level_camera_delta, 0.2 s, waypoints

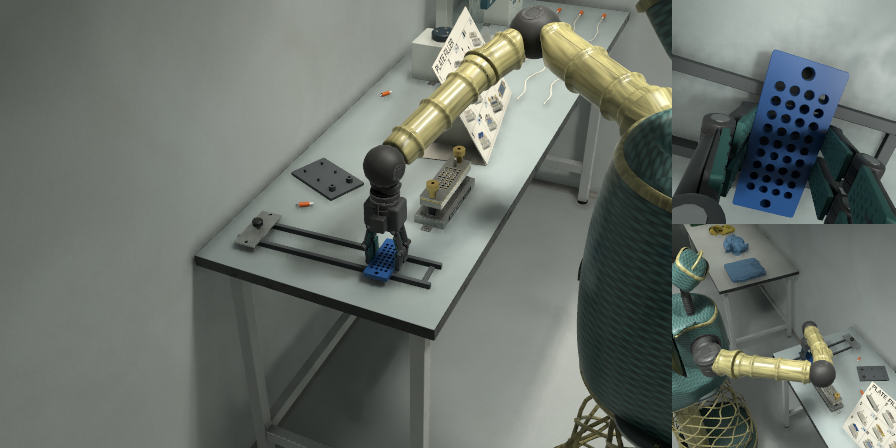R 52 1108 1417, 0 100 0, 90 0 -43, 55. Base. Camera 1140, -3 58 81, 100 5 0

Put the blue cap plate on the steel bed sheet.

R502456504500500501492 B500500500
